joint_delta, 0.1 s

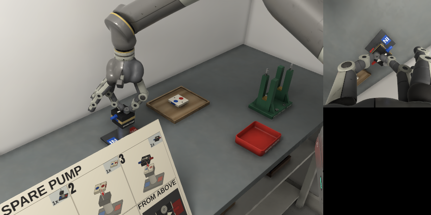R joints 23 53 9 72 -27 64 -39, 708 -204 151, 1 -1 -100, 99 17 0, 14, tips 0 -20 175, 30 105 171, 0 17 177, -30 114 166. Torso joints 833. Base. Camera 346 670 803, 22 -79 -57, -96 -29 3

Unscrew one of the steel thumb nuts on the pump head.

R531507553498447511254487t500504498i500500500m500494498r500500500 B500500500
